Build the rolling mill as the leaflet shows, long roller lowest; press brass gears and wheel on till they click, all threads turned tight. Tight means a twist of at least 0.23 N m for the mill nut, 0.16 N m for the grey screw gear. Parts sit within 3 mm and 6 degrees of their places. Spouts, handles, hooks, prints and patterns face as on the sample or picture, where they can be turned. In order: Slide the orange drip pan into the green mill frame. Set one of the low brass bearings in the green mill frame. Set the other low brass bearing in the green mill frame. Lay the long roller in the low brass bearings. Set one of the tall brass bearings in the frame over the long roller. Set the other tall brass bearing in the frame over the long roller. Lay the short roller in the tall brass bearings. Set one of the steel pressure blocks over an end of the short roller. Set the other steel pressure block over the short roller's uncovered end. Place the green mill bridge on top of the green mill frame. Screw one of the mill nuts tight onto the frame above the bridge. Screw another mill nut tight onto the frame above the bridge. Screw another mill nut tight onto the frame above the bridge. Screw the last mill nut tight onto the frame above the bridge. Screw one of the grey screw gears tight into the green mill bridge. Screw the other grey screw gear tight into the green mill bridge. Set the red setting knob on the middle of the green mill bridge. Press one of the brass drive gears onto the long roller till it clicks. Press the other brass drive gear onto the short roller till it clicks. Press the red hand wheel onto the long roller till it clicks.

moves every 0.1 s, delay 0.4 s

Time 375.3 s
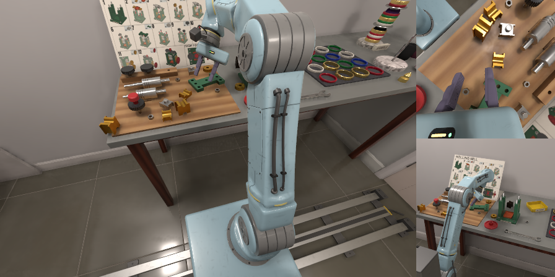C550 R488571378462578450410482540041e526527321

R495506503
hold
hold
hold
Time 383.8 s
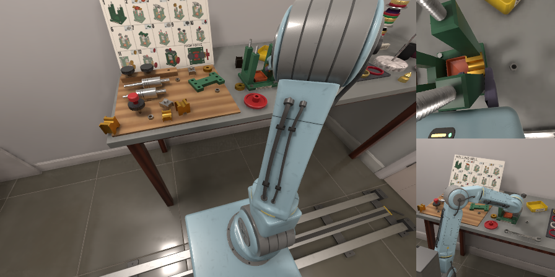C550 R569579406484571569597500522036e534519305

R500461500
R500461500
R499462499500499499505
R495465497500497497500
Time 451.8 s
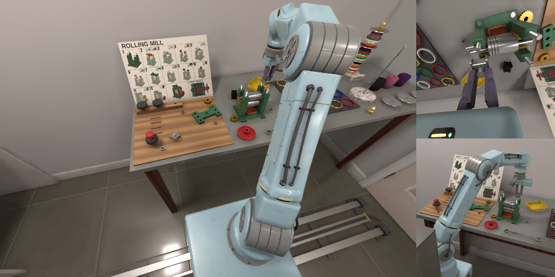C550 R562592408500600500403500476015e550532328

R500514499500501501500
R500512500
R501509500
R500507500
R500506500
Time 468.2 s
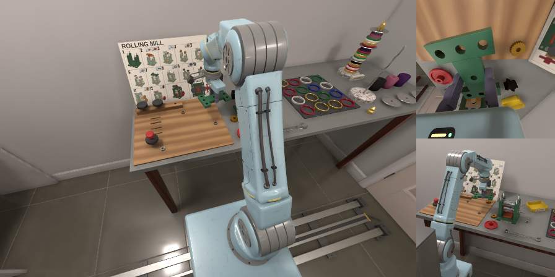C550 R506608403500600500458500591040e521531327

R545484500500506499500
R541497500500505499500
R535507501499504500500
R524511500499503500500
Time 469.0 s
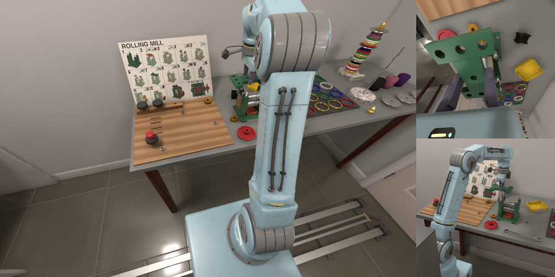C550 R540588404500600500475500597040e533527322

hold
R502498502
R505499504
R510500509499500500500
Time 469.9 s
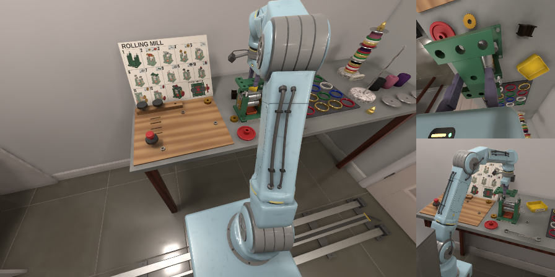C550 R546592406500600500476500597040e535529326

R500505499
R500504499
R500504499
R500505500
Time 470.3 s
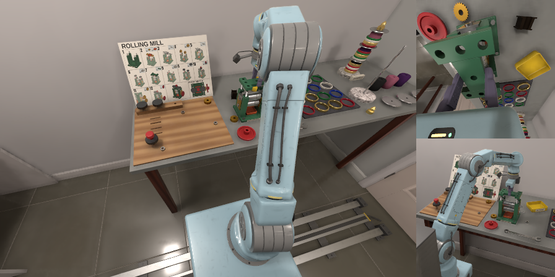C550 R551596410500600499476501597040e537533331

R500507500
R500507499
R500505499e503501501
R500504500e504501501
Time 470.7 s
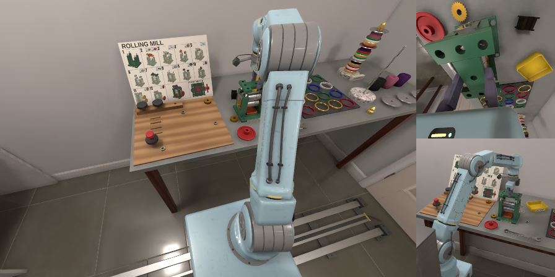C550 R551599410500600499476501597040e537533331

R500503500
R499503499
R500502499
R500502500
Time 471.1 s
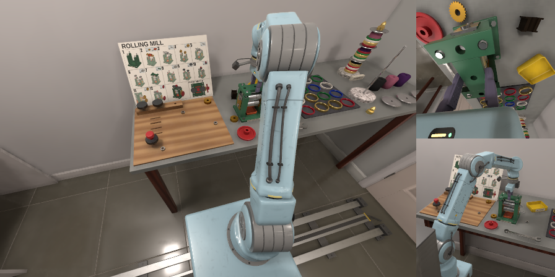C550 R551602410500600499476501597040e537533332

hold
hold
R500498500
hold
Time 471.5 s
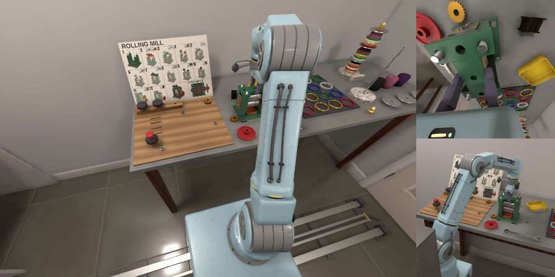C550 R551604410500600499476501597040e538534332

hold
hold
R500500500500500500510
R500500500500500500507
hold
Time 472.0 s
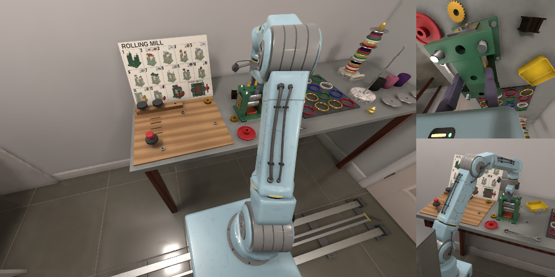C550 R551604410500600499476501597040e538534332

hold
hold
R500499501
R499494501
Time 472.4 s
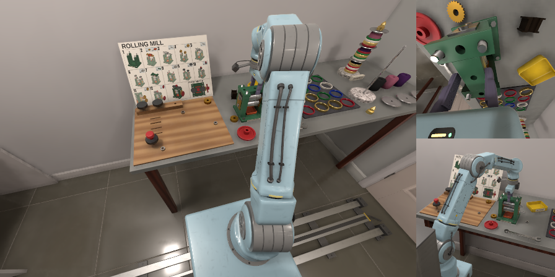C550 R551604410500600499476501597047e538534332

R499484500
R496476497500496500480
R488476492500488500500
R479479486500478500500
R473485481500467500500
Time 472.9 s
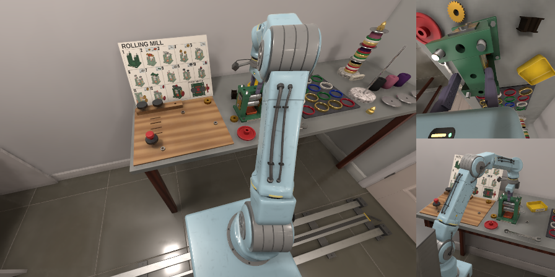C550 R551602411500600499476501597047e538534332

R469491478500459500500
R466499476500454500500
R465505475500452500500
R466511475499452500500
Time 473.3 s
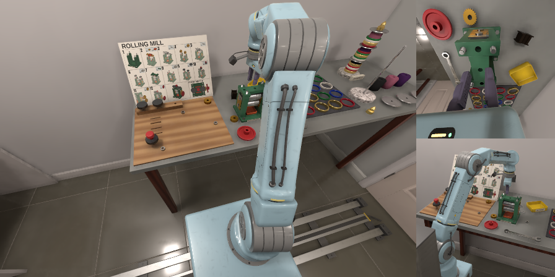C550 R544592406500600499453501588027e537530327

R467517476499452500500
R469523478500452501500
R472526480500452501500
R475530483500452500500
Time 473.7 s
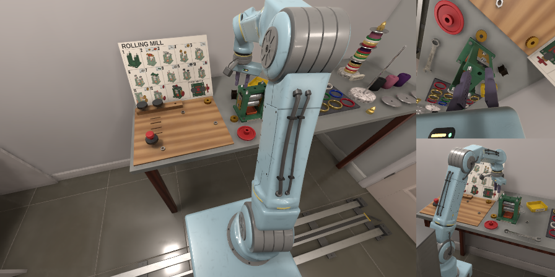C550 R529593396500600499407501536027e535524317

R478534485500452500500
R483536488500454500500
R488536491500459500500
R492533494500467501500
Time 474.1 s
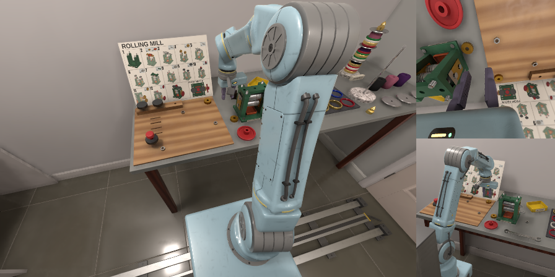C550 R516603386500600499407500463027e533522313

R495528496500477501500
R498521498500488500500
R499514499500495500500
R500506500
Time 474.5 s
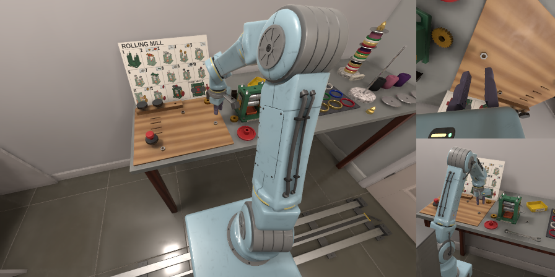C550 R509619382501600499449499414027e533524317

hold
R500500500
hold
R500502500
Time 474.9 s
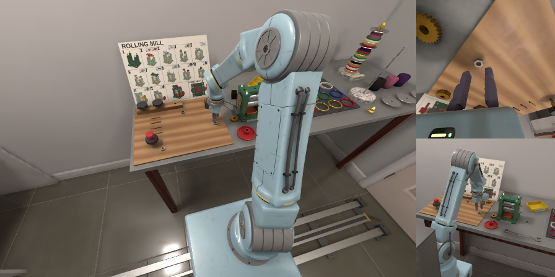C550 R508627381500600499465499406027e534527321

R501506501
R501510502
R501514501501500500500
R500514501
R501511502e502505509
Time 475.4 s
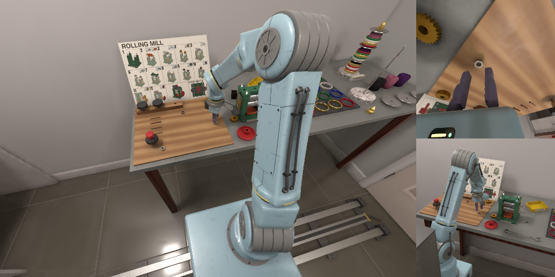C550 R508628381500600499465499406027e534527322

R501507502500500500473e503504507
hold
hold
R500500500
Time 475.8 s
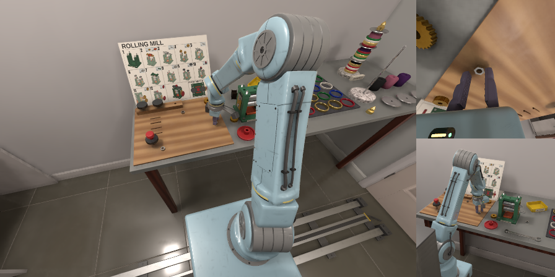C550 R508633381500600500465500406027e533529325

hold
hold
R500498500
R500493500
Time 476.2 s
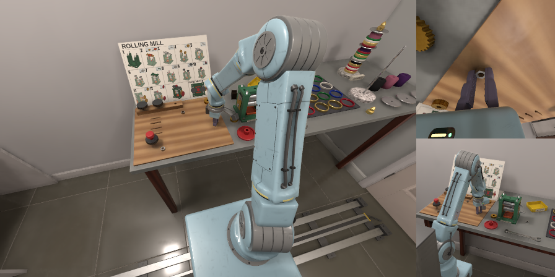C550 R508635382500600500465500406017e534530327

R500486501500499500500
R502479502500496500500
R505472505500490500500
R509464509500480500500
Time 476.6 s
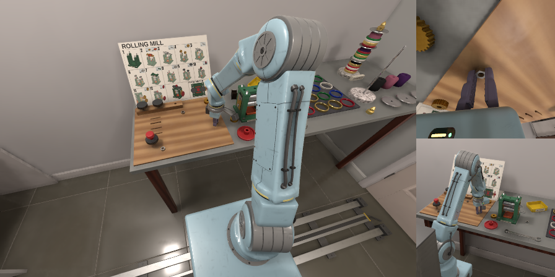C550 R508635382500600500465500406016e534530326

R513459513499472500500
R517458517499467500500e518498494
R521459520500465500500e526502500
R526459523500463500500e535507507
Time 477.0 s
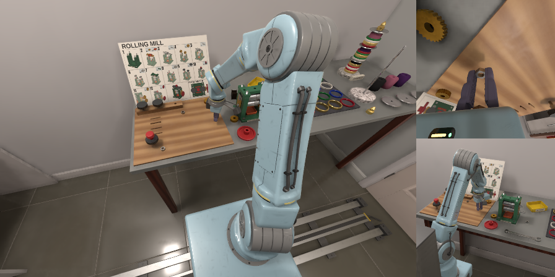C550 R509626383500600500472500404016e536527322

R530460526500460500500e541513514
R535466529500460500500e543521520
R536475528500464500500e540525523
R533489526499471500500e532525522
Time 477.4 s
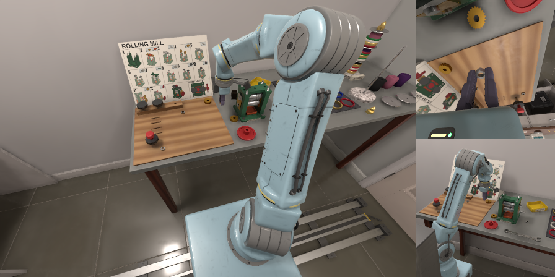C550 R516608390500600500520500402016e544526319

R528501521500478500500e520520518
R519509514500486499500e512513511
R510511507500494499500e506507506
R504508503
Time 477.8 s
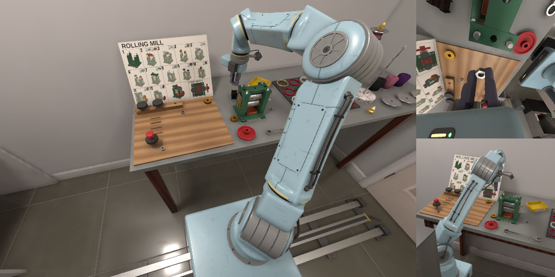C550 R531592402500600500571500429016e562534326

hold
hold
hold
R499500500500498500500
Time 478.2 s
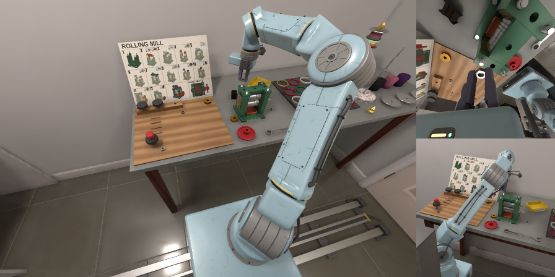C550 R540595408500600499585499447016e568540332

R500500500500495501500
R500501501500490501500
R500502502500486500500
R500502502500484500500
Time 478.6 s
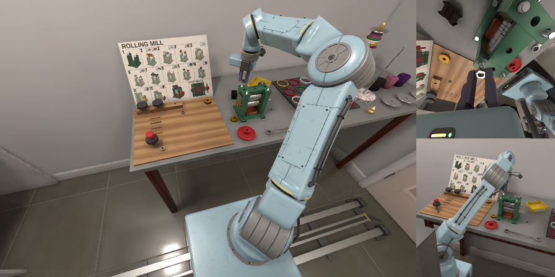C550 R540595408501600499585499447016e568540332

R500503501500484500500
R501504501500489500500
R500505501500495500500
R500506500500498500500
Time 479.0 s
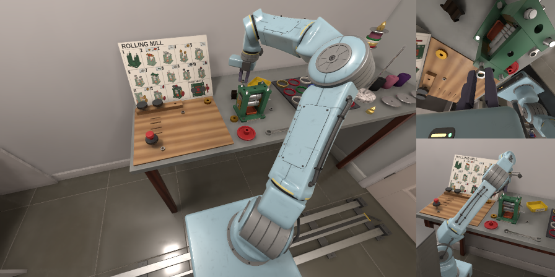C550 R540596409500600500591500459016e569541332

R500506500
R500505500
R500505500
R499502500500500501500
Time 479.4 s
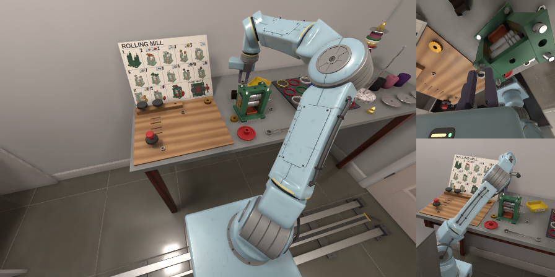C550 R540597409500600500597500476016e570542333

R499501500500503501500
R499501498500521500500
R498501497500539500500e489491494
R498501497500548500500
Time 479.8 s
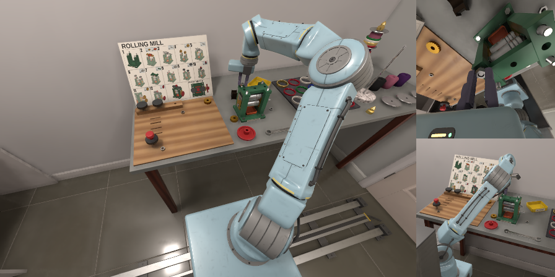C550 R540600409500600500597500476016e570542333

R497501497500549500500
R497501498500550500500
R496501499500550500500
R496501499500550500500
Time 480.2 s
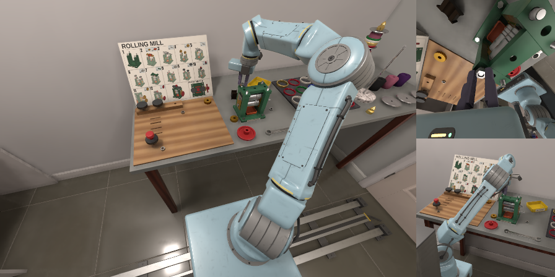C550 R540600409500600500585500448016e568540332

R496501500500552500500
R496501501500552501500
R496501501500551501500e491497500
R496501502500550500500e491498501
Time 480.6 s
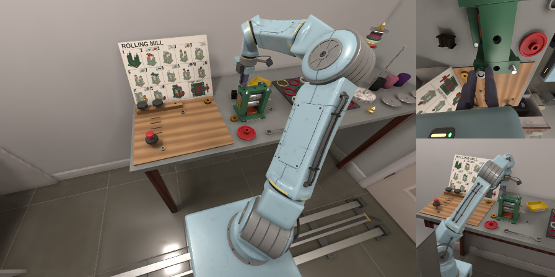C550 R539600408500600500527500404016e563537330

R497501503500552500500e489498502
R497501503500551500500
R498501504500551500500
R499501504500552500500
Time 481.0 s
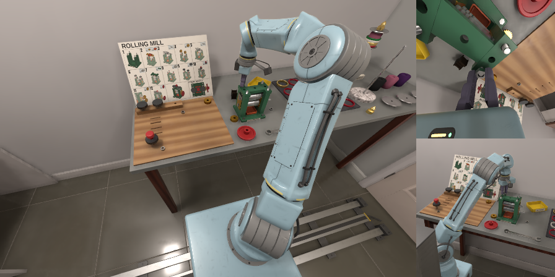C550 R538600407500600500452500413016e558535329

R499501504500553500500
R500501504500552501500
R501501504500554501500e493501503
R502501504499553501500e494501503
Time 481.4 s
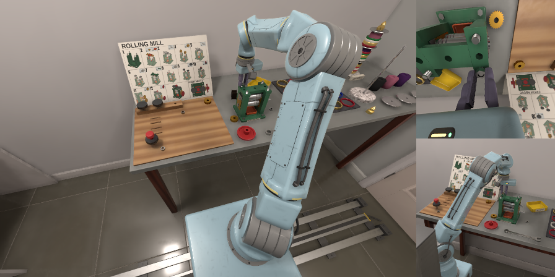C550 R537600409500600500404500473016e553534330

R502501503500554501500e492500502
R503501502500554500500
R503501502499554500500
R504501501500554500500
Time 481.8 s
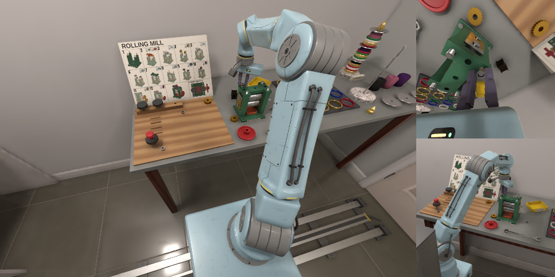C550 R537600410500600500414500551016e548533331

R504501500500553500500
R504501499500553501500
R503501499500553501500e494498499
R503501498499553500500
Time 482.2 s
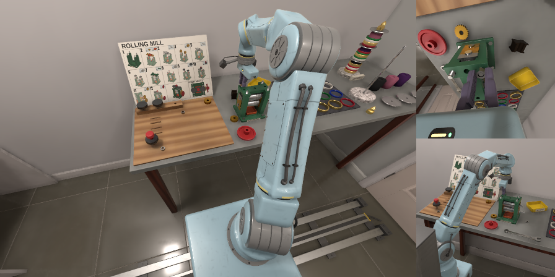C550 R538600411500600499479501598016e544533331

R502501497499554500500
R502501497500554500500
R501501496500553500500
R500501496500553500500
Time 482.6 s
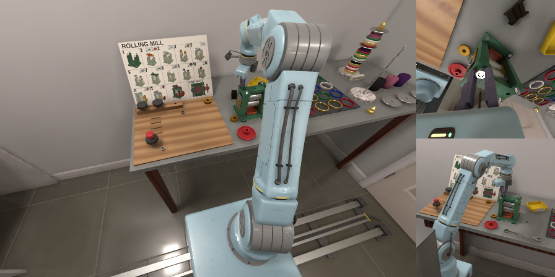C550 R539600411500600500556500583016e540533331

R499501497500543500500
R499501498500522501500
hold
R499501500500500500500
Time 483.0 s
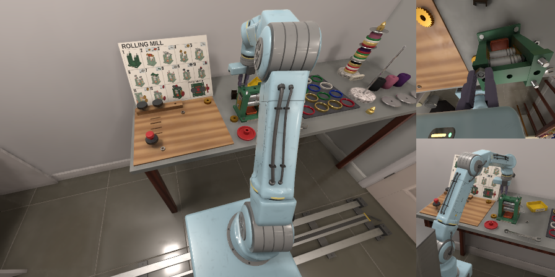C550 R540600410500600500599500515016e535532330

hold
hold
R499501500500499500510
R499501500500499500509
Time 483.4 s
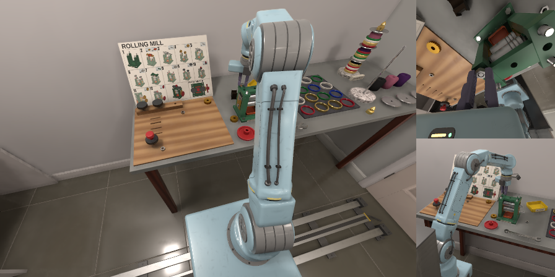C550 R540600409500600500597500476016e532532329

hold
R499500500
R500500501500490501500e507501501
R502500503500469500500
R503500504500453500500
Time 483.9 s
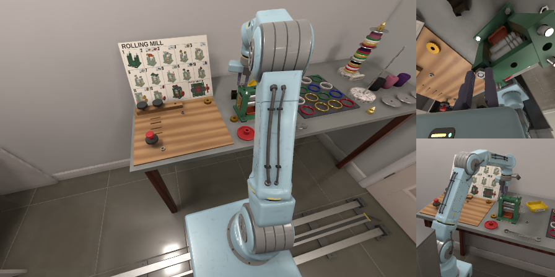C550 R541600409500600500597500476025e532532329

R501500505500449500500
R499499505500447500500
R496500505500446500500
R496500504500446500500e512503504
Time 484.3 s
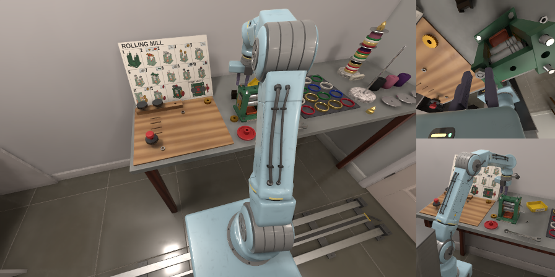C550 R541600410500600500600500497025e534532330

R496499503500447500500e512502503
R495499502500446500500e510502502
R494500501500446500500e509502501
R494501500500446500500e509501500
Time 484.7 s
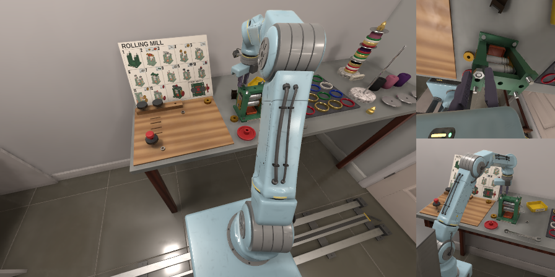C550 R541600412499600500571501570025e539533331

R494500498501446500500e509500499
R495500497501447500500
R496500497500448500500
R496500496500446500500
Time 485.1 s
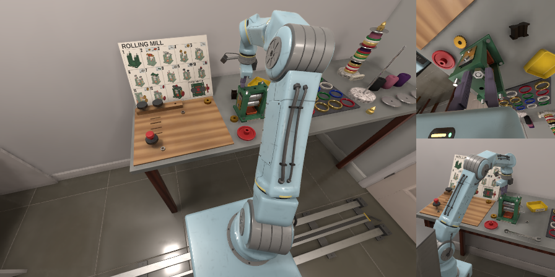C550 R538600412500600499499501600025e543534332

R497500495500446500500
R499499494501447500500
R500500494500446500500e513500497
R501500494500447499500e514501497
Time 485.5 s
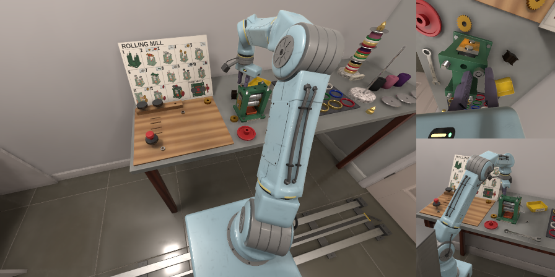C550 R536600412499600500426500568025e547534332

R502501495500448500500
R502500495501450500500
R504500496501450500500
R504500497500448500500
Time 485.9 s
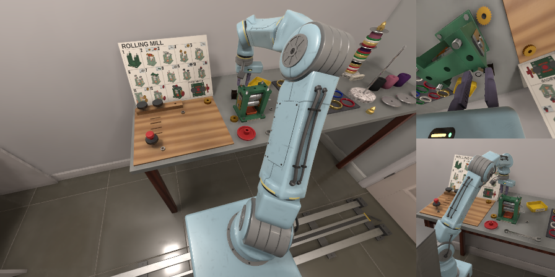C550 R535600409499600499400499492025e552534331

R505500498500449500500
R505500498500448500500e515504500
R506500499500451500500e515506502
R506501501500451500500e514506502
